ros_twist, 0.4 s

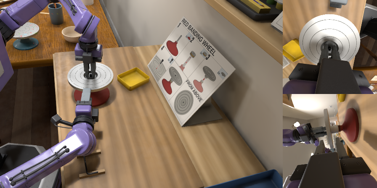R 498 -26 934, -12 99 0, 1 0 -100, 36. L 486 91 949, 0 0 -100, -100 -5 0, 13. Camera 678 -677 1551, 2 75 -67, 100 5 8

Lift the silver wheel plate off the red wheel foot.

right_twist: {linear: {x: 0.000, y: 0.000, z: 0.000}, angular: {x: 0.00, y: 0.00, z: 0.00}}
right_gripper: {position: 0.036}
left_twist: {linear: {x: 0.000, y: -0.001, z: 0.000}, angular: {x: 0.00, y: 0.00, z: -2.09}}
left_gripper: {position: 0.013}
